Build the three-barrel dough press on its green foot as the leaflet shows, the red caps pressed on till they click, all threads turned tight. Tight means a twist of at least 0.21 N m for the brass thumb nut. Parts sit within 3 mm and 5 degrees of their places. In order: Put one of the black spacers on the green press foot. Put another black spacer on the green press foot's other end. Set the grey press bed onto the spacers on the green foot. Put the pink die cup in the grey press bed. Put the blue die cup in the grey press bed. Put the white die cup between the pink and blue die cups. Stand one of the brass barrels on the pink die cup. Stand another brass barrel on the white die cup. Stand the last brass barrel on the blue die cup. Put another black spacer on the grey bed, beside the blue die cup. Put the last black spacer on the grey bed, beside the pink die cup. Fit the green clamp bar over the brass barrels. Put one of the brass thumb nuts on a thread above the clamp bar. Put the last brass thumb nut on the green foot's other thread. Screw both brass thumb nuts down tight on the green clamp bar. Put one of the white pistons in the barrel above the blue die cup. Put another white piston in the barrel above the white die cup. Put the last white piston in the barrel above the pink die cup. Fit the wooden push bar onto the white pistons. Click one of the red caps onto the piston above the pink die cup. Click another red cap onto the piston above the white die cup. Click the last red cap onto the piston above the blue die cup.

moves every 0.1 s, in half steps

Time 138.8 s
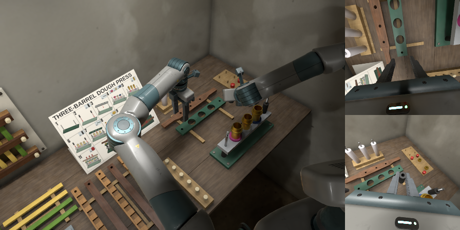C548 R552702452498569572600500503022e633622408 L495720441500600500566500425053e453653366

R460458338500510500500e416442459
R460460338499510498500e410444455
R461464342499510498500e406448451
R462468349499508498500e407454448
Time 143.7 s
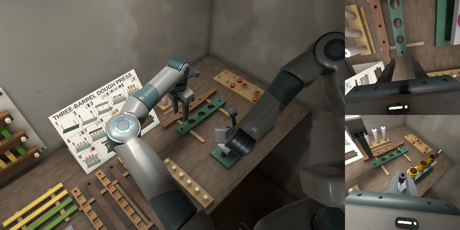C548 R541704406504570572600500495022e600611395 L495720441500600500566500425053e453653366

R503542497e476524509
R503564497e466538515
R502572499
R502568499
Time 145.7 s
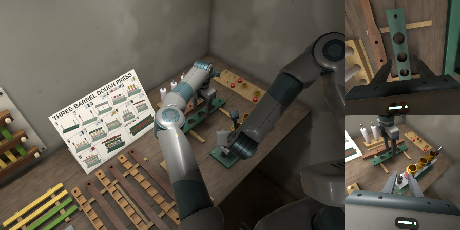C548 R543704403504572570600500495039e599612395 L521741463500600499566499425076e486668385

R550396414477500501500
R557392400476500502500
R555402404476500502500
R547420419480500501500
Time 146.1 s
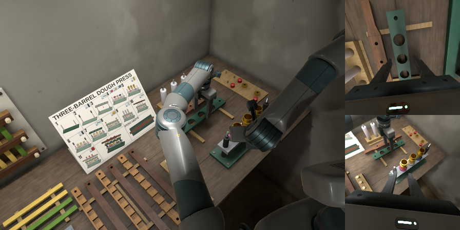C548 R552688389502580560600501495039e613601390 L521741464500600500566500425076e487668386

R532448447486500499500
hold
hold
hold
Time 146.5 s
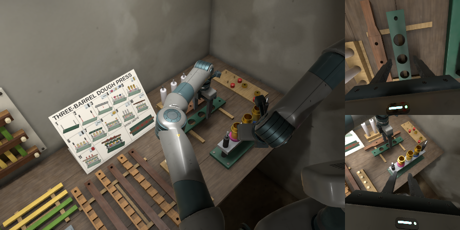C548 R554683384503582557600500495039e619598388 L521741464500600500566500425076e487668386

R502498496
hold
L500506497
L499522498
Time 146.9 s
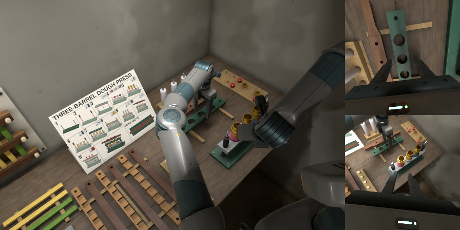C548 R555683384503582557600500495039e619598388 L521742464500600500566500425076e487668386

L499536498
L499540498
L499534498
hold
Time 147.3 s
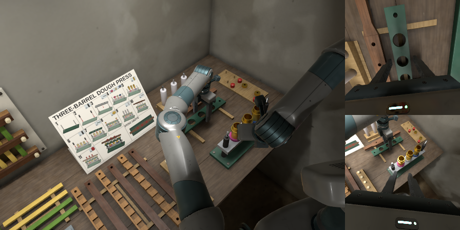C548 R555683384503582557600500495039e619598388 L521748464500600500566500425076e487672386

hold
hold
hold
L500500497500500500460
L500500497500500500460
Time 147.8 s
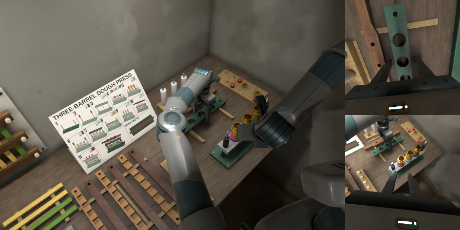C548 R555683384503582557600500495039e619598388 L521749464500600500566500425062e487673386

L502498499500500500460
L502498499500500500490
L502496499500500500490
L500492497500500500490
L502470496
L506440495
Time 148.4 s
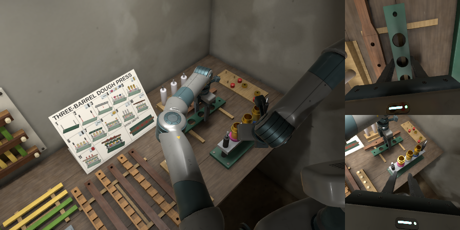C548 R555683384503582556600500495039e619598388 L521748464500600500566500425054e487672386

L521404485
L537376472
L559370456
L576374444
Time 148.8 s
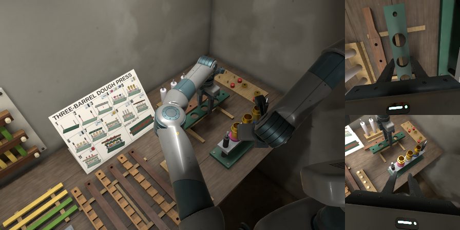C548 R555683384503582557600500495039e619598388 L526732461500600500566500425054e487663385

L591388434500500500500
L601398428
L608408423
L612414419
